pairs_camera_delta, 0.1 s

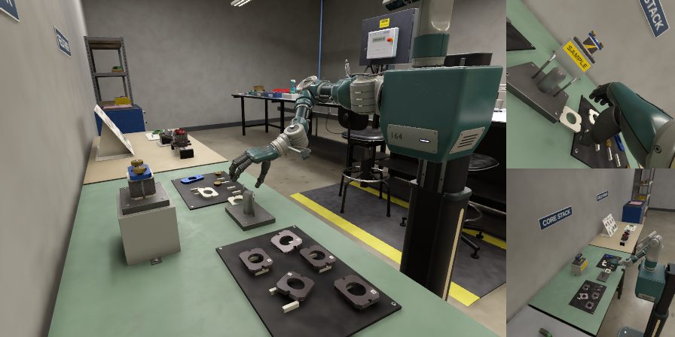R -21 41 928, -47 85 24, -78 -26 -57, 80, tips 15 -1 125, 21 94 126, 4 94 126, -13 95 122, -28 94 107. Base. Camera 390, -3 -95 -31

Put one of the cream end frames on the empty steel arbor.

position x=-6 y=+8 z=+2 rotation rx=+0.8 ry=+1.9 rz=-5.1 grip=-5 thumb thumb_x=+0 thumb_y=+2 thumb_z=+0 index index_x=+0 index_y=-4 index_z=+0 middle middle_x=+0 middle_y=-3 middle_z=+0 ring ring_x=+0 ring_y=-4 ring_z=+0 little little_x=+0 little_y=-4 little_z=+1 | base forward=+0 left=+0 turn_left=+0.0
